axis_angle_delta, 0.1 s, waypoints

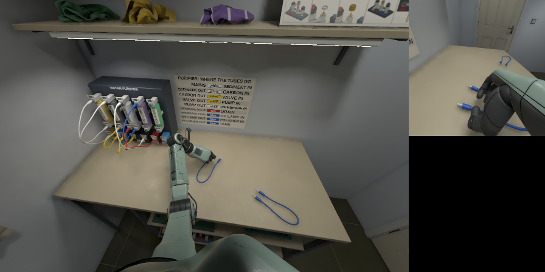R 405 -546 40, 7 -47 -88, -99 -15 0, 11, tips 22 35 129, 24 78 131, 8 53 89, -14 48 80. Base. Head -54 43. Camera 79 -67 756, 43 -59 -68, -81 -59 0

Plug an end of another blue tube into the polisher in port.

position: -0.2 -1.4 -2.0; rotation: 0.47 0.18 0.86 0.3; gripper: 1.1; thumb: 0.0 0.0 0.0; index: 0.0 0.0 0.0; middle: 0.0 0.0 0.0; ring: 0.0 0.0 0.0
base: 0.0 0.0 0.0
head: -0.6 0.0
